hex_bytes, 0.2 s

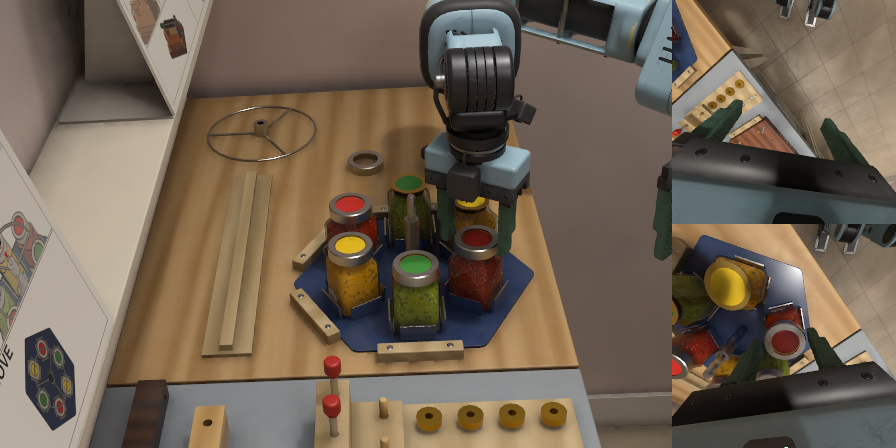R 121 709 984, 0 100 0, 86 0 -51, 62. L 303 553 695, 0 100 0, 67 0 -74, 110. Base. Camera 805, -4 57 82, 100 6 0

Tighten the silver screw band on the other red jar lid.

8018007FD7FD7FD4BA6F2800800800800800800000800800800
